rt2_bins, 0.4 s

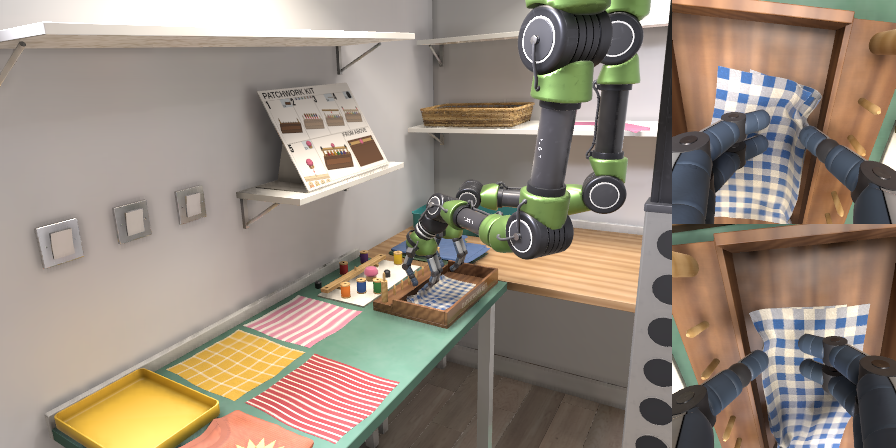R 483 -143 75, 0 0 -100, -100 0 0, 24, tips 0 -22 145, 12 20 146, -12 20 146. L 483 24 75, 0 0 -100, 100 0 0, 24, tips 0 21 146, 12 -20 147, -12 -20 147. Base. Camera -198 1289 670, 59 -76 -28, -80 -60 -6

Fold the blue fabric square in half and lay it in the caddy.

0 117 128 154 128 128 128 206 128 128 128 128 128 128 128 128 128 118 128 153 128 128 128 206 128 128 128 128 128 128 128 128 128 128 128 128
